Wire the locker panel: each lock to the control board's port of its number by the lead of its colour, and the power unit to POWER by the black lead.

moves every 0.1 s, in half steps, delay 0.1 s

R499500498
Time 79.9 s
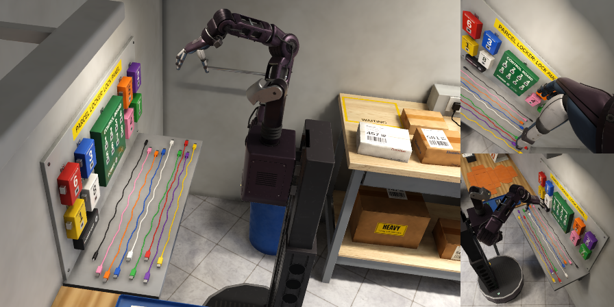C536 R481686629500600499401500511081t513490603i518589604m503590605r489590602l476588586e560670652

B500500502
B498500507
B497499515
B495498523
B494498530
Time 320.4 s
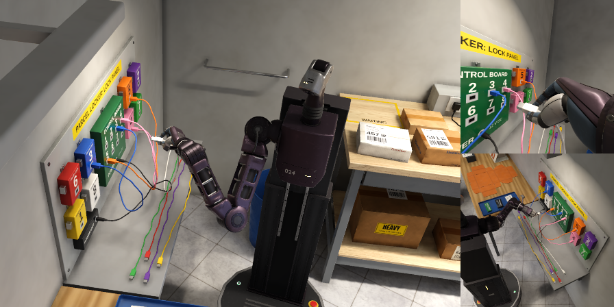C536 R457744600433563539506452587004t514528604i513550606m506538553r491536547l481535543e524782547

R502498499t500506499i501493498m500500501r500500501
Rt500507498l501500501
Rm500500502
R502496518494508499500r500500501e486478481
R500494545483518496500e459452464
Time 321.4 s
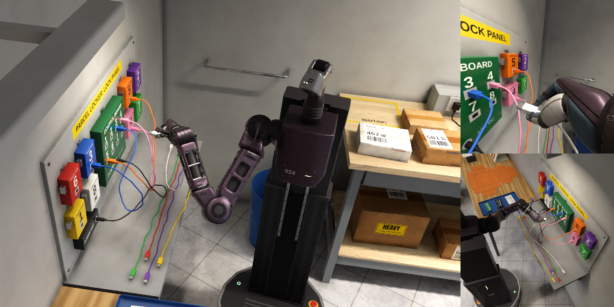C536 R450751618438573528515476596004t514527605i513550606m506538554r491536548l482535544e506769542

R449560569466494509500t501514496i502486495
R449552558472494508500t501515495r500501499
R449538546480494505500
R449522532488496503500i503486494
R452510518492498503500
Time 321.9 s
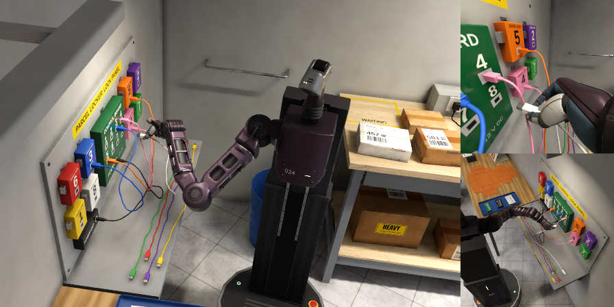C536 R436763631433574508511499599004t514527605i513550606m506538553r492537547l482535543e491763551

R462502507t500514496i502487495
R472500504t500509497i500491497
R484498501t499507498i500493498r500499500
R494498501m500500501r500499501l500500501
R498498501m500500502
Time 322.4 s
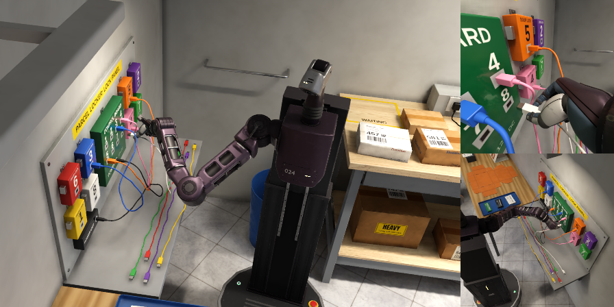C536 R429763632433573507510500599004t514527605i513550606m506538553r492536548l482535543e488761554

hold
hold
hold
hold
hold
hold
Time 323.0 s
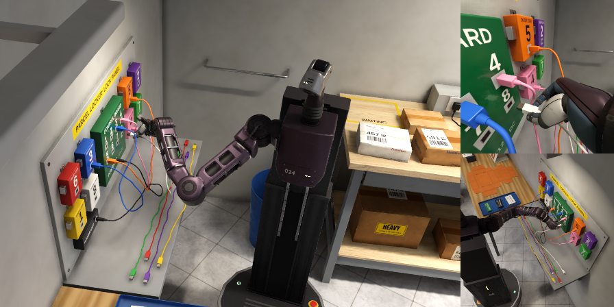C536 R429763633432573507510500599004t513527605i513550606m506538555r492536548l481535544e488761554

R494498499501502497500
R488498500502502492500t500510497i502490497
R481498500500502488500m500500499
R478496502500502488500r500500499l501500499
R480498503
